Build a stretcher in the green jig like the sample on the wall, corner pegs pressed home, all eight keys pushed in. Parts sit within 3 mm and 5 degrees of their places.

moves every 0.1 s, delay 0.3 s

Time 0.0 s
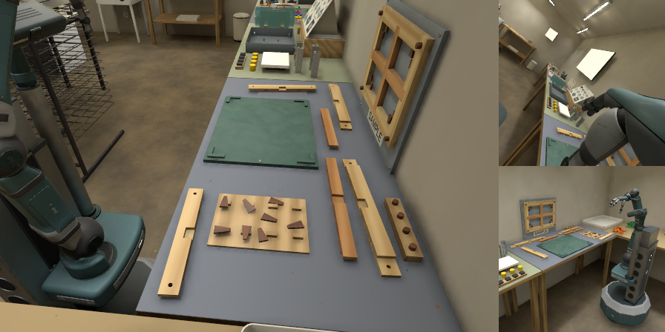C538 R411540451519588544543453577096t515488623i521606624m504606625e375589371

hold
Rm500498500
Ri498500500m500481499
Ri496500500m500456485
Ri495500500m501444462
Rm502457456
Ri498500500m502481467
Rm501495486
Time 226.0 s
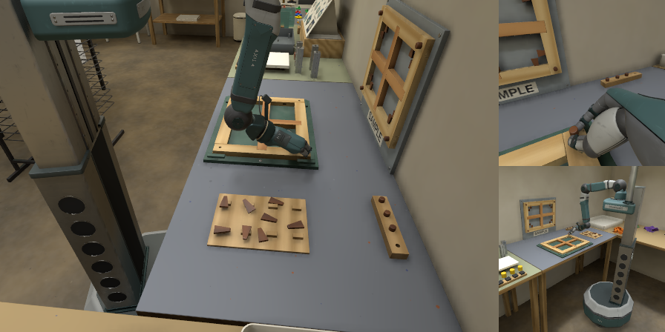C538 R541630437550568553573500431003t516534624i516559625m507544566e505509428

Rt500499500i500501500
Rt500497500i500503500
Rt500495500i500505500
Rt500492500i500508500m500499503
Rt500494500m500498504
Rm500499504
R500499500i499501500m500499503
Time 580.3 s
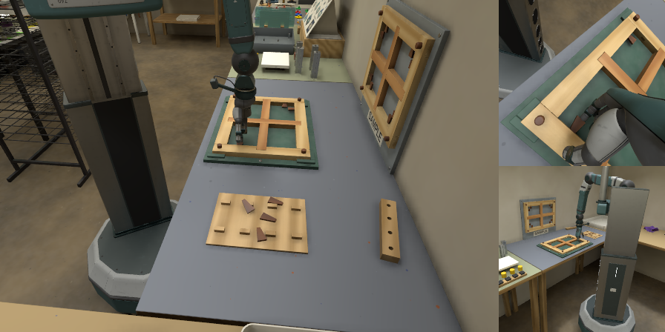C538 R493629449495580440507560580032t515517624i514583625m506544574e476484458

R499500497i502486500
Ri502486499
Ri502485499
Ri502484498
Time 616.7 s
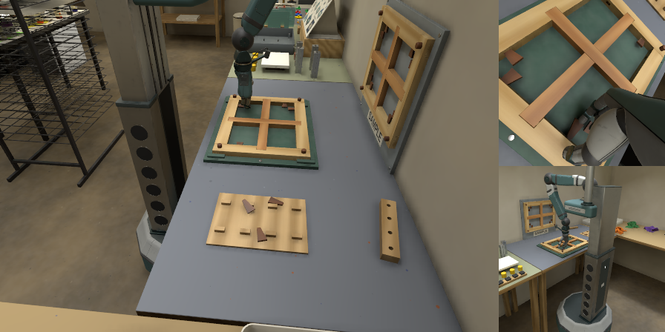C538 R499630523505580560493560420029t515517625i515577626m506544574e531491523

R500501496
R500500496i500501500
R500500497
hold
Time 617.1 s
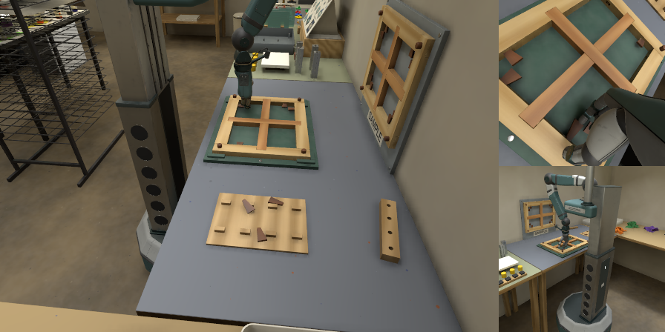C538 R499631522505580560493560420028t515517625i515576625m506544574e531491522

Ri500502500
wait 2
R500499501
R500499503500500501500
R500500505
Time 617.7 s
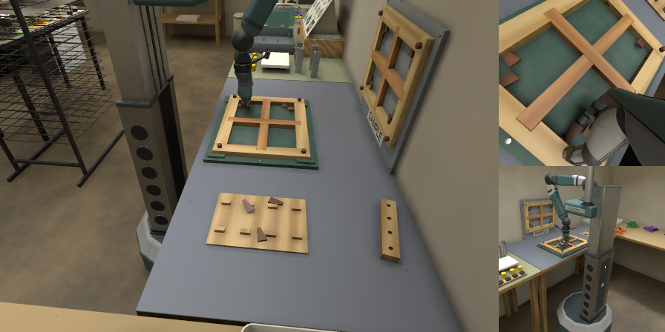C538 R499631522506580560493560420028t515517625i515576625m506544574e531491520

R501500505i500499500
R501500505
R500500504
R500500504
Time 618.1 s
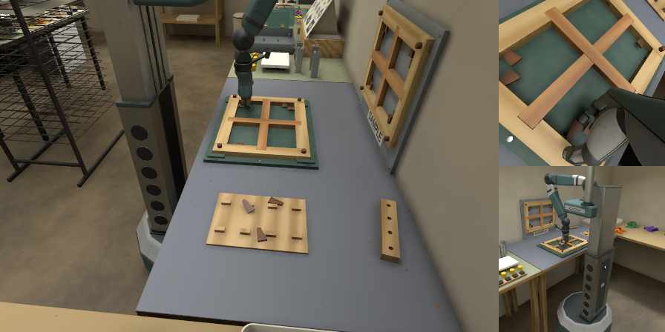C538 R499630523505580560492560420029t515517625i515578625m506544574e531491522

R500500505
R501500506i500495500
R501500506
R501500506i501492500
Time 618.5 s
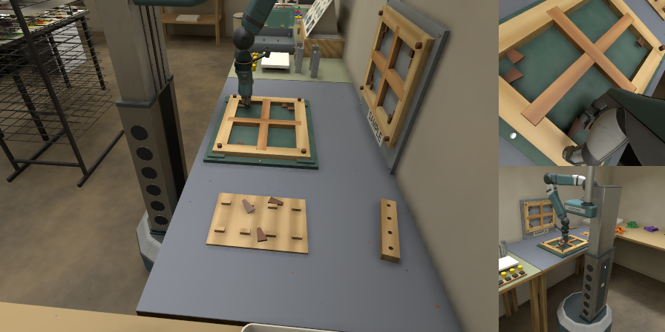C538 R499630524505580560492560420030t515517625i515581625m506544574e530490524

R501500506
R501501506i501491500
R502501506i501489500
R503501507i502488499
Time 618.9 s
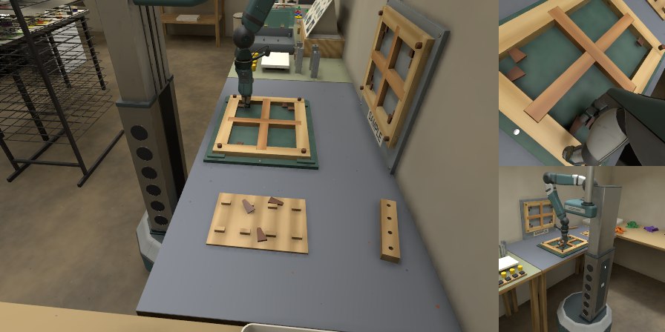C538 R499629525504580560492560420031t515517625i514582625m506544574e529489527

Ri502486499
R502502506i502484499
Ri502482499
Ri502480498
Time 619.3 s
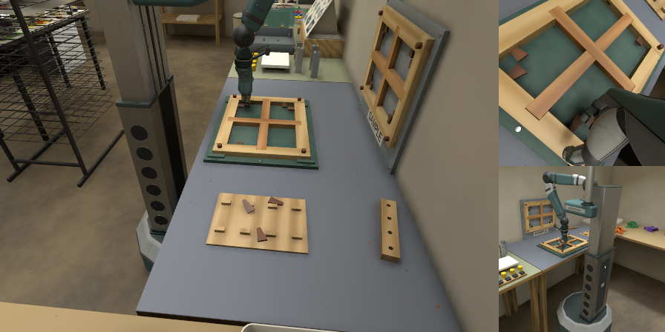C538 R499629526504580560492560420032t515517625i514584626m506544574e529488528

Ri503478498
Ri503477497
Ri503475497
Ri503474496
Ri503473496
Ri503472495
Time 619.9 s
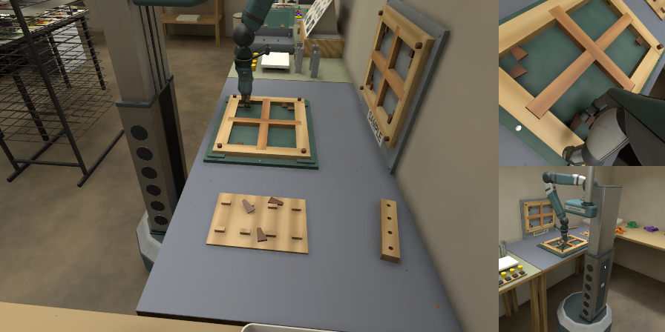C538 R499629526504580560491560420032t515517625i515584626m506544574e529488528

Ri503470495
Ri503469495
Ri503468494
Ri503467493
R503502505i503466493
R503503502i504465492
R502503499i504465492
R502502497i505466491
R502502496i504473492
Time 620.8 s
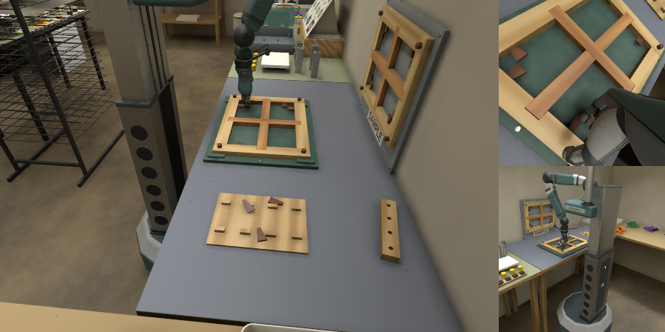C538 R499629526504580560492560420031t515517625i514582625m506544574e529489527

R502503495i503481494
R500502495i499509503
Ri497524507
Ri497525507
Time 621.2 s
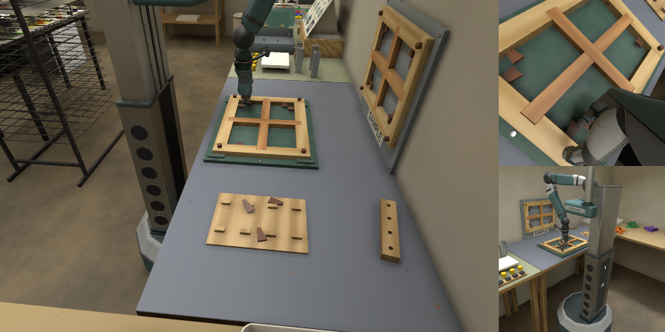C538 R499630524505580560492560420015t515517625i518550618m506544574e530490523

Ri498516503
R500500500
R500500499
hold
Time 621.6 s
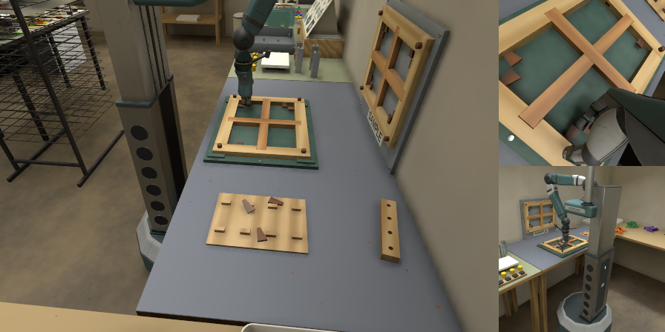C538 R499630523505580560492560420026t515517625i515572625m506544574e531490522

R500500500
R500501503500501499500
R500501504
R500501505
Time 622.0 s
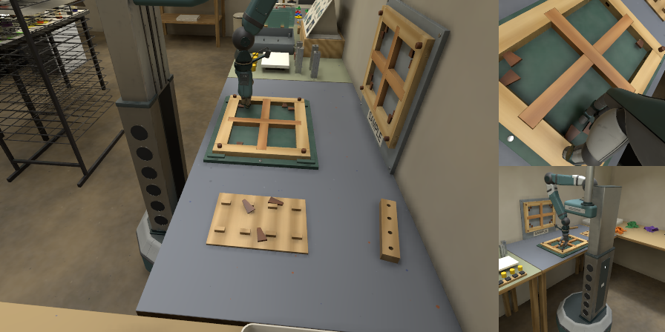C538 R499630522505580560492560420028t515517625i515576625m506544574e531490521

R500500506
R500499507
R500499507
R500499506
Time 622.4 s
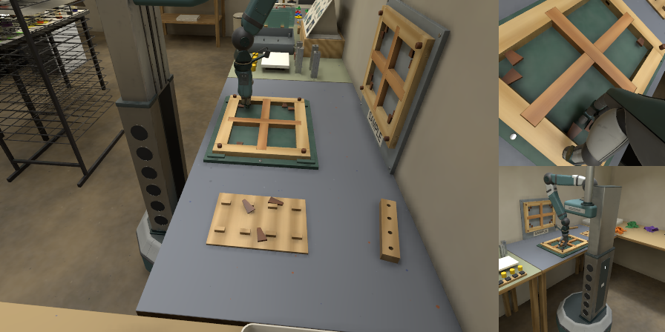C538 R499630524506580560492560421028t515517625i515576625m506544574e530491525

R501500505
hold
Ri501494500
Ri501493500
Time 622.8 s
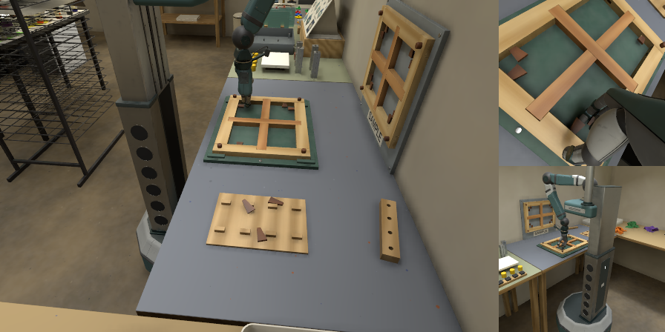C538 R499630527506580560492560421031t515517625i515581625m506544574e529490528

Ri501492500
R500500500i501491500
R499496493500504499500
R499490487500507500500i501490499
R499483486500507500500
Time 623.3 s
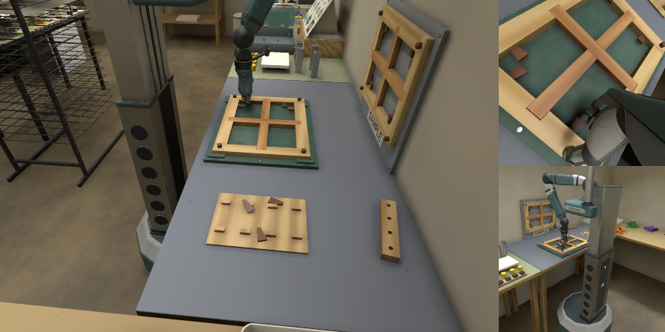C538 R499630526506580560492560421031t515517625i515581626m506544574e529490528

R499481490500505500500i499502500
R499488495i499505501
R500496499500501500500
hold
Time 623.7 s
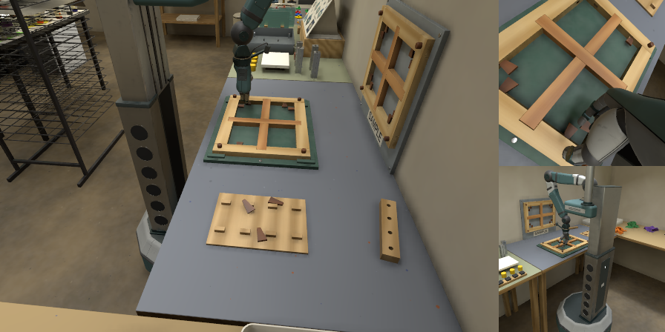C538 R499624521511580559485560422026t515517625i516572625m506544574e530484521

R500500500
R500497496500502500500
R502488486500507500500
R505483473500514500500
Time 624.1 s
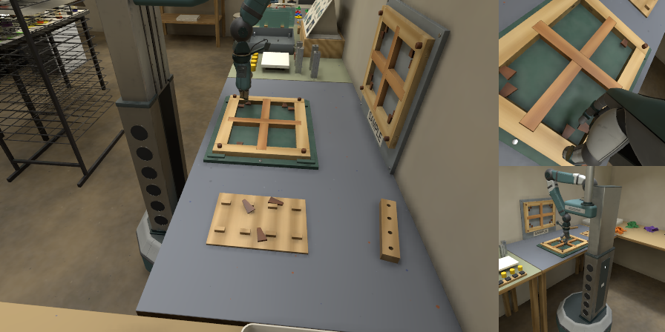C538 R499623521512580559484560422028t515517625i515576626m506544574e530483520

R507489456500523500500
R509497444500530500500
R511500439500531500500
R511500438500529500500
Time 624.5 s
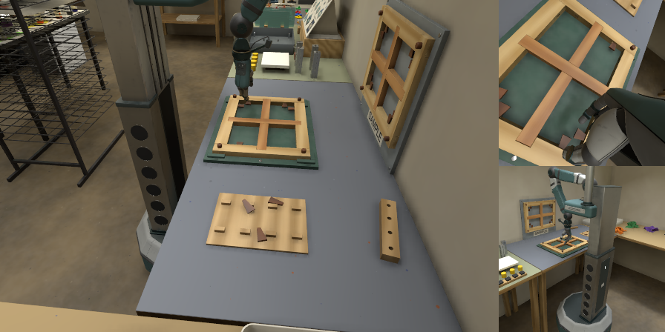C538 R501618510524580555469560426028t515517625i515576626m506544574e531478502

R511500438500526500500
R513500438500523500500
R513500438500520500500
R513500437500518500500
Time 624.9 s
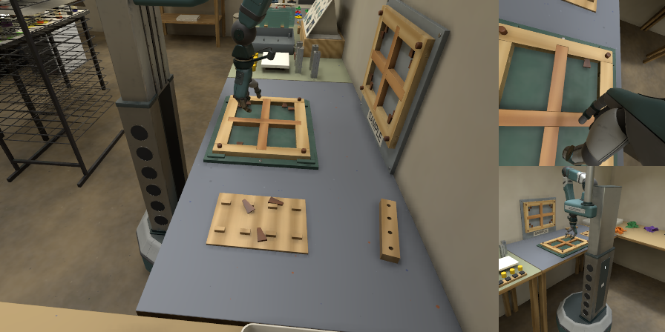C538 R505618483544580541441560446028t515517625i515576626m506544574e521474468

R513500437500516500500
R514500438500514499500
R514500438499512499500
R514500438500510500500
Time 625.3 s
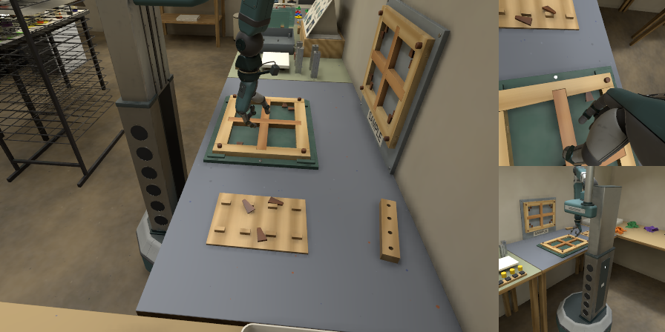C538 R510618456553580527428560464028t515517625i515576626m506544574e507470450

R514500438500509500500
R514500437500508500500
R514500437500507500500
R514501438499506500500
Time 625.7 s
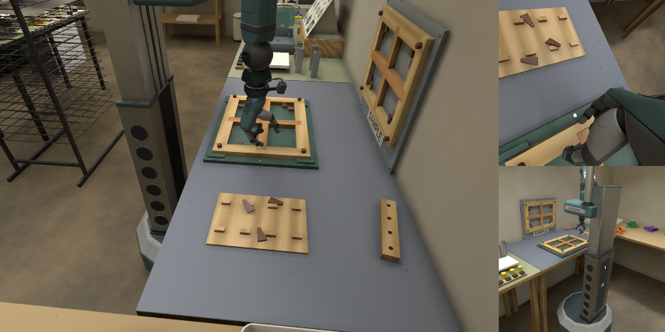C538 R515618429557580519424560476028t515517625i515576626m506544574e497471441

R514504439499506499500
R512509447499505500500
R507518466
R504522484499501500500
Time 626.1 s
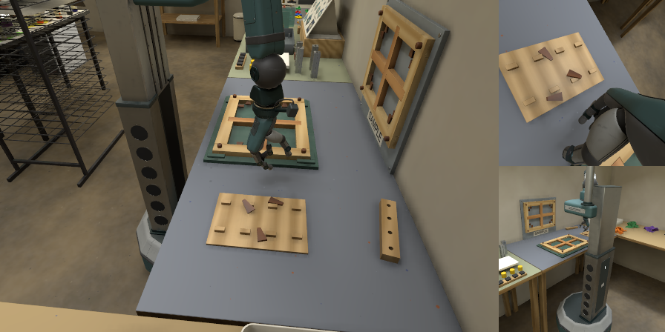C538 R520618405558580514422560482028t515517625i515576626m506544574e493476436

R501515495
hold
R500500501
hold
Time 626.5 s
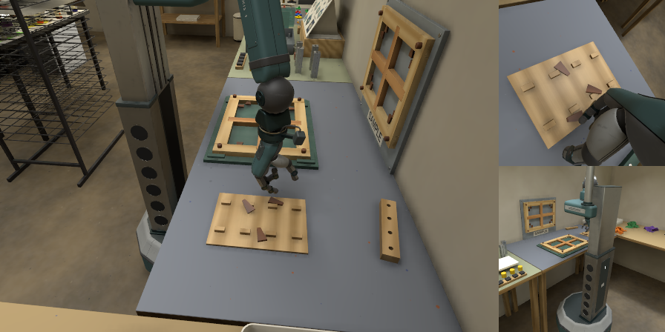C538 R522626391559580512421560485028t515517625i515576626m506544574e491490432

R500500501500500500500
hold
hold
R500500501
hold
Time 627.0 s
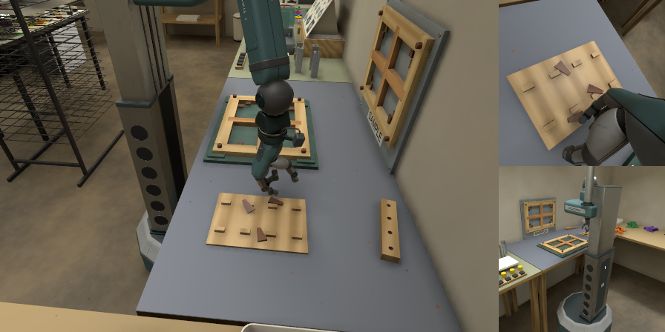C538 R522626392559580511421560485028t515517625i515576626m506544574e491490432

hold
R501508499
R502515498
R501515499
R501510499
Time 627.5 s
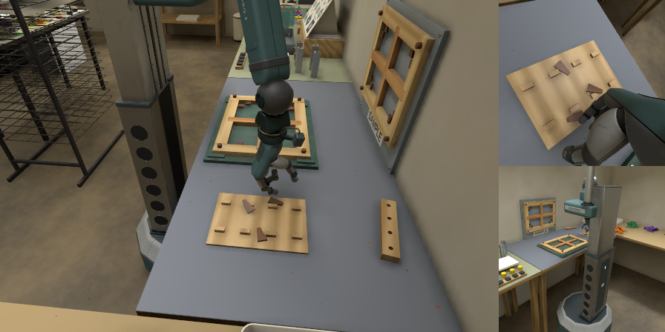C538 R522626392559580511422560485028t515517625i515576626m506544574e491491432

R503504499
R506502500
R508501500i500503500
R508501499
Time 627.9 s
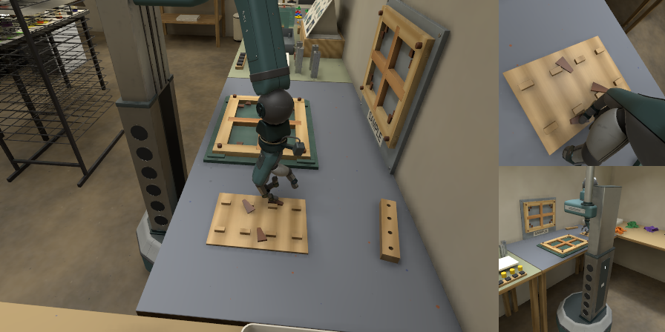C538 R523631391559580511421560485027t515517625i515574626m506544574e491496432

R508501499i500504500
R507499499i500505500
R505492500i500505500
R502483500i500504500
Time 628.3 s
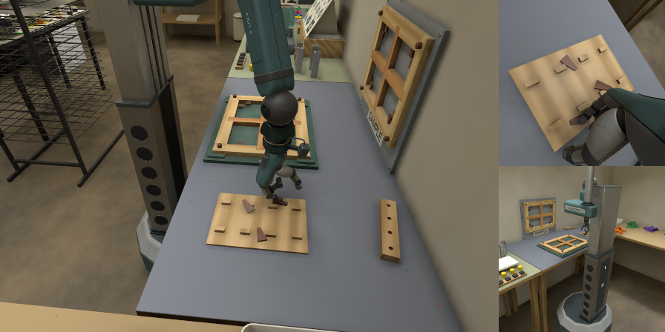C538 R526631391559580511421560485027t515517625i515574625m506544574e492498433

R500479500i500501500
R500480500i500498500
R500488500
hold
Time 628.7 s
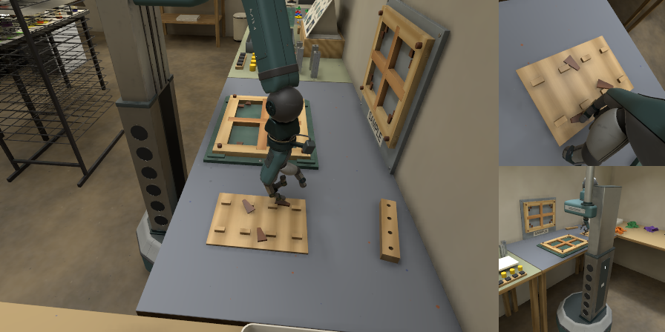C538 R528628391559580511421560485029t515517625i515579625m506544574e493494433

hold
hold
hold
hold
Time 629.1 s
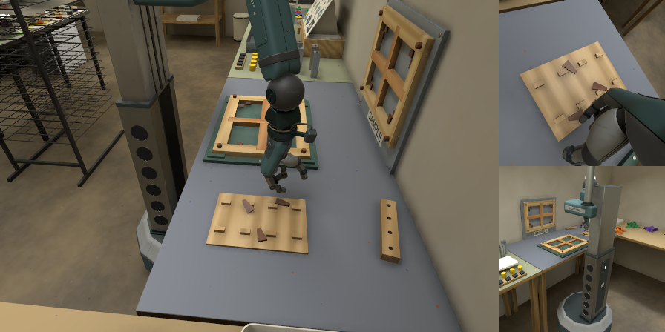C538 R528623391559580511421560485029t515517625i515577625m506544574e493489434

Rt500497501i499504501
Rt500488501i499514501
Rt500479500i500523500
Rt501476498i501523497
Rt500481497i501515497
Rt500490498
hold
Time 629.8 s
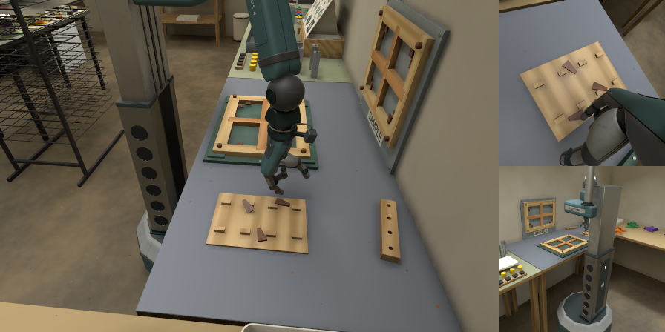C538 R528623391559580511421560485053t515502626i514596626m506544574e493489434

hold
R496490499498498499500t500510501i500494501
R490482498496494498500t500511501i500489501
R481486495492488496500t500513500i500487501
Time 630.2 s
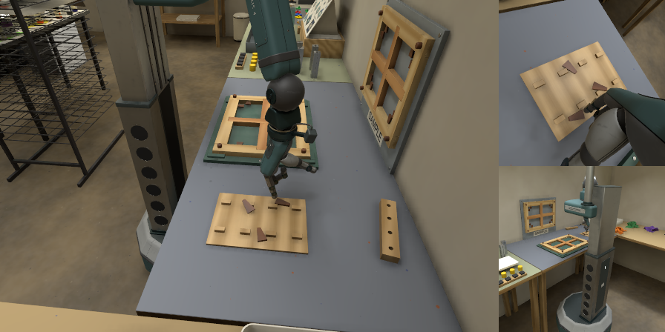C538 R528623391559580511421560485072t515488623i515605624m506544574e493489434

R472495493488483495500t500511496i500487493
R466499491485480496500t500512490i500487487
R464500490483478497500t501513483i501487483
R463500490481478500500i501490488
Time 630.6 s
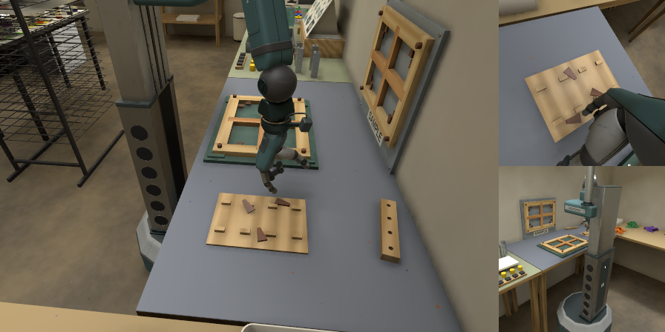C538 R522618389561578512427561470053t515501624i515593625m506544574e488481432

R463500490480478502500t501511491i501490495
R463500490480479504500t501511497i501491499
R463500490479480506500t500508498i501494498m500500499
R464500490479481508500t500502500i500497500m499500500
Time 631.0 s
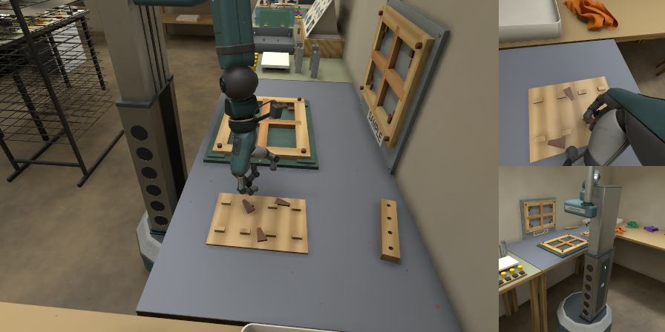C538 R506618386558580511443550435029t516515608i516576608m506544574e478479428

R465502491480483510500
R469510492483486511500t500499500i500500501
R476517494486489510500t500502499i501496499
R486523496491493506500t501512496i502487494m501500497
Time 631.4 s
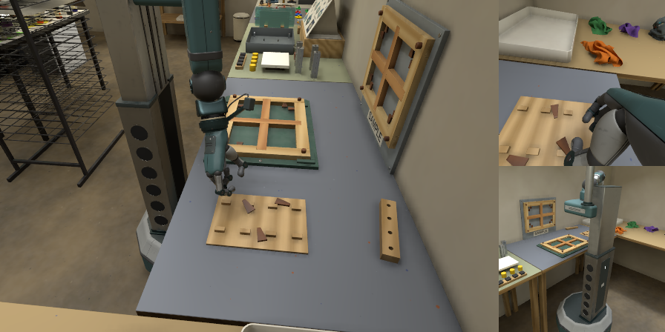C538 R491618382547588501463521410018t517524606i517569607m506544574e469481424

R494523498t500503499i500496498m501500500
R498515500t500499501i499504501
R499505500499500500500m500500502
R499500500i499505502
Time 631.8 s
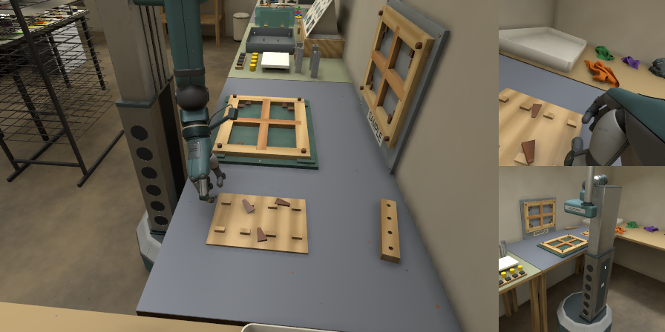C538 R482626379536593492475502403009t517529605i518562605m506544573e465491422

hold
R499500500 B501500502
B509500512
R500500500 B523501529
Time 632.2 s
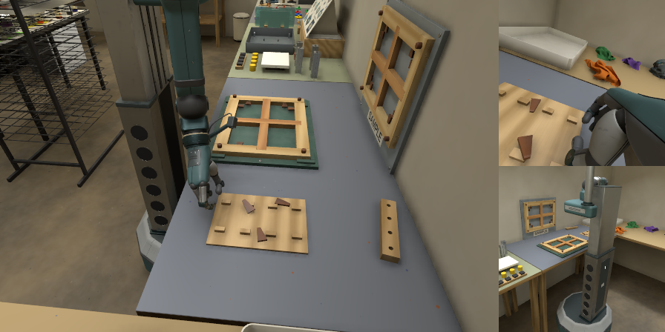C538 R482628379536593491475500403015t517526606i517568607m506544574e465493422

R503501501 B536501544
R504501501 B542502550
B539501546
B527501533
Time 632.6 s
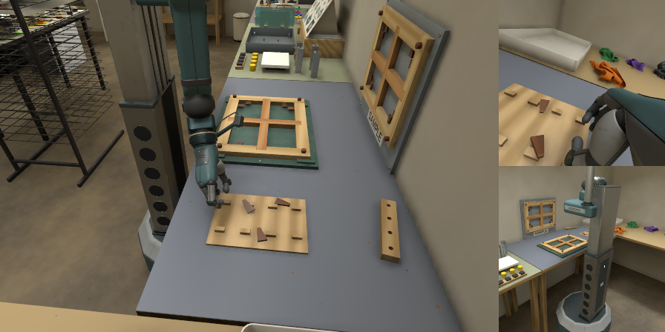C538 R495628382537593493480501402016t517525606i517568607m506544574e480493424

hold
R497499499
hold
hold
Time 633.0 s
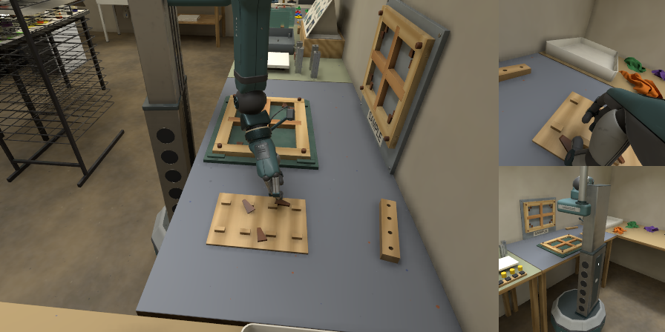C538 R524628390537593497492500400016t517525606i517568607m506544574e499493429

hold
hold
hold
hold
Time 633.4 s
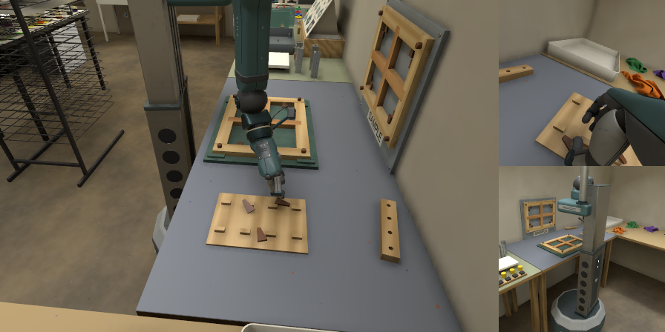C538 R522628389537593497492500400016t517525606i517568607m506544574e498493429

hold
R501509500
R501518500
R501520500
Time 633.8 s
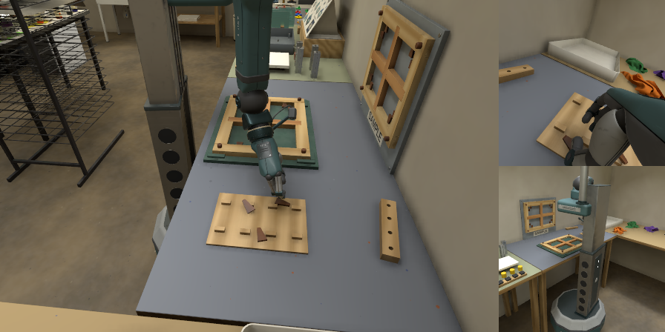C538 R522628389537593497492500400016t517525606i517568607m506544574e499493429

R501516500
R500509500499500500500
hold
hold
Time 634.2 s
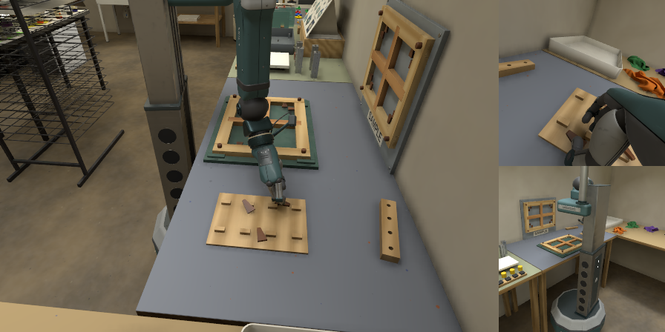C538 R523635389537593497492501400016t517525606i517568607m506544574e499500429

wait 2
R500501500
R499504500
R499508500
R500510500
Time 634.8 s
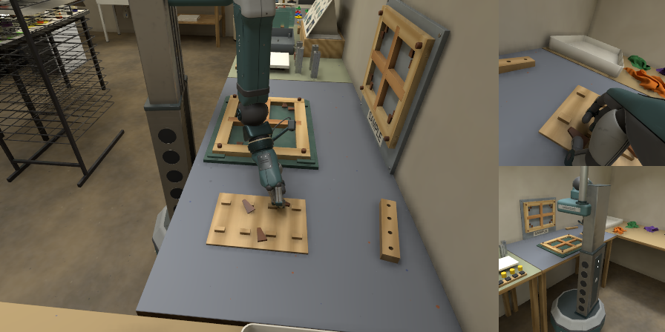C538 R523636389537593497492500400016t517525606i517568607m506544574e499501429

R500510500
R500507500
hold
hold
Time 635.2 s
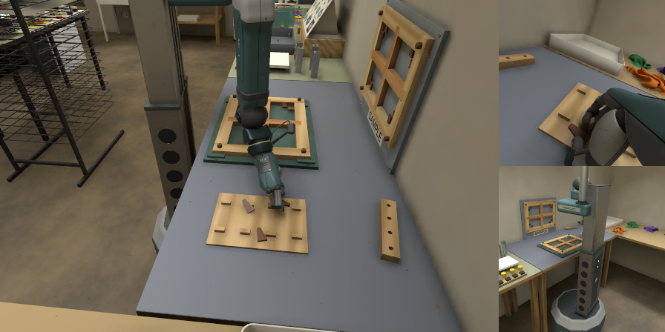C538 R523640389537593497492500400016t517525606i517568607m506544574e499505429

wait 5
Rt501505500i501495500
hold
hold
Ri500495500
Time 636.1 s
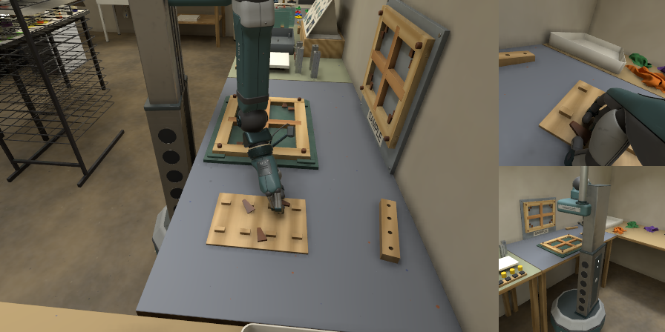C538 R523641389537593497492500400015t517526606i517568607m506544574e498506429

Rt500501500i500495500
Rt499497500
Ri500495500
Ri501495500
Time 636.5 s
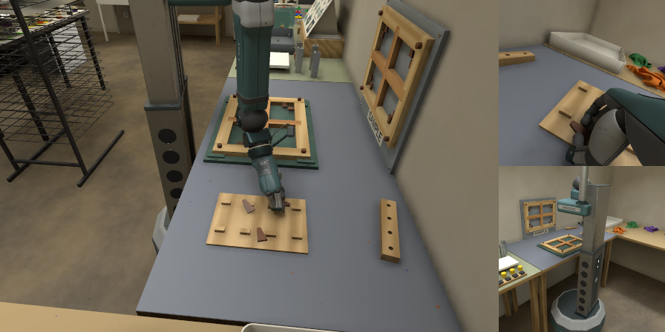C538 R523641389537593497492500400007t518530606i518561608m506544574e498506429

Ri501495500
Ri501495500
Rt500501500i500500499
Rt500504499i500499498m500500498
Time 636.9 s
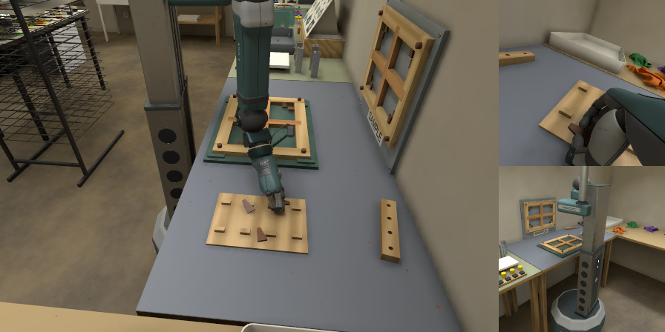C538 R523641389537593497492500400008t517528606i519557608m506544574e498506429

R500501500m500500497
Ri500497499
Rm500500497
Rt500503498i501495498m500500497
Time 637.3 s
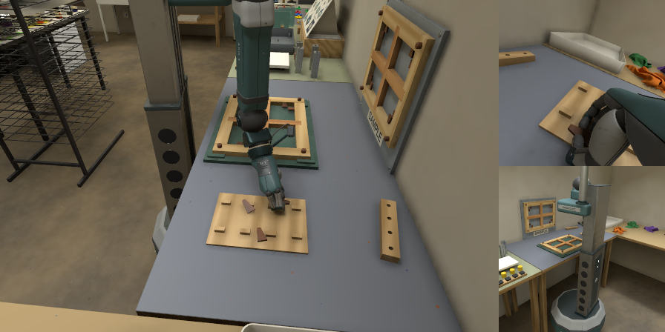C538 R523641389537593497492500400006t517529606i519557608m506544573e498506429

Ri501494497m500500497
Rt500503498m500500497
R500498500t500504498m500500497
R500494500i501493497m500500497
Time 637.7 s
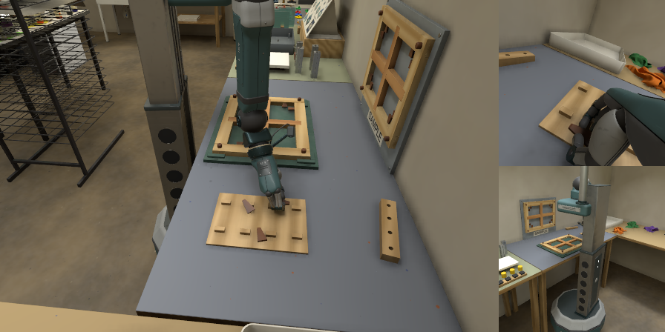C538 R523641389537593497492500400006t518530606i519557608m507544569e498506429

R500487499m500500497
R500482499m500500497
R500484500
hold
